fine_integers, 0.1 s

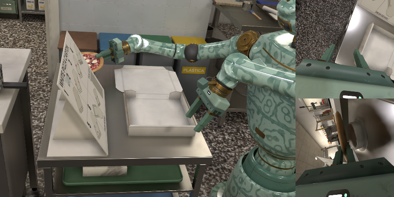R 708 -548 926, 96 20 -20, -20 -6 -98, 12. L 586 107 999, 42 -12 -90, -11 -99 8, 60. Base. Camera 1109 814 1578, -38 -77 -51, -92 39 10
70778,-54844,92594,-14787,11752,-9800,1247,58577,10697,99872,29635,-1385,6594,5955,0,0,0

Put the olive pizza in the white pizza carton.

69575,-54602,93966,-14684,11564,-9807,935,58554,10715,99883,29637,-1386,6601,5955,4,2,2
